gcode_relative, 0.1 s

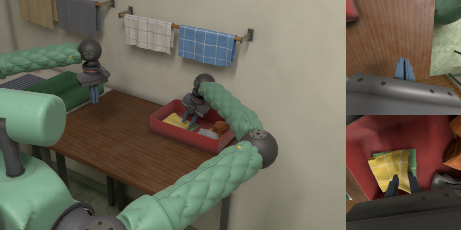R 932 62 45, -2 33 -94, 6 -94 -33, 26. L 660 342 181, 0 -1 -100, -94 34 0, 2. Camera -357 -710 903, 73 48 -48, 56 -83 2

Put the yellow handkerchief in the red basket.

T1 G91 G1 X0.3 Y-6.0 Z1.1
T2 G91 G1 X0.0 Y0.1 Z0.0 A0.0 B0.0 C0.0 S6.3
